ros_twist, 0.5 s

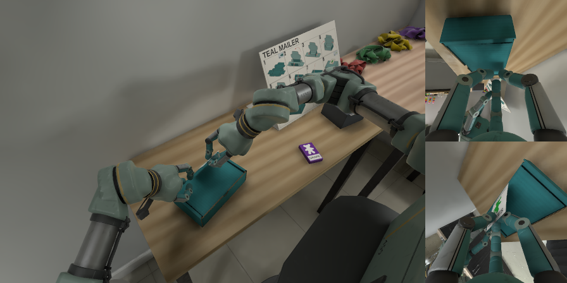R 513 -31 143, 45 36 -81, -86 -5 -50, 0, tips 0 -9 147, 5 3 146, -6 4 146. L 524 59 114, 9 -64 -77, 86 43 -26, 11, tips 0 14 147, 12 -7 147, -12 -7 146. Base. Camera 200 252 675, 49 -46 -74, -71 -70 -4

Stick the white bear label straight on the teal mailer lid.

right_twist: {linear: {x: -0.060, y: -0.005, z: -0.064}, angular: {x: 0.00, y: 0.00, z: 0.00}}
right_gripper: {position: 0.000}
right_thumb: {thumb_x: 0.000, thumb_y: 0.000, thumb_z: 0.000}
right_index: {index_x: 0.000, index_y: 0.000, index_z: 0.000}
right_middle: {middle_x: 0.000, middle_y: 0.000, middle_z: 0.000}
left_twist: {linear: {x: -0.001, y: -0.041, z: -0.018}, angular: {x: -0.02, y: 0.00, z: 0.00}}
left_gripper: {position: 0.012}
left_thumb: {thumb_x: 0.000, thumb_y: 0.000, thumb_z: 0.000}
left_index: {index_x: 0.000, index_y: 0.000, index_z: 0.000}
left_middle: {middle_x: 0.000, middle_y: 0.000, middle_z: 0.000}
cmd_vel: {linear: {x: 0.000, y: 0.000}, angular: {z: 0.000}}
